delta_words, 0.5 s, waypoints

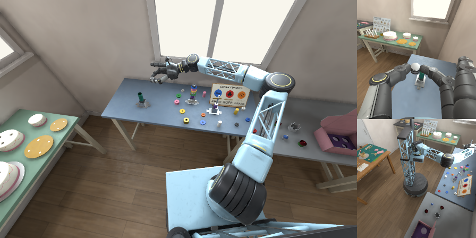R -165 571 755, -94 34 -7, -8 -2 100, 20, tips 0 -26 176, 30 108 170, 0 18 176, -30 95 176. Base. Camera 1686, 0 81 59, 100 0 0

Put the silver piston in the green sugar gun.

R left 87 down 68 near 16 ccw 6 close 15t500510497i500501499m500485494r500500500 B500500500
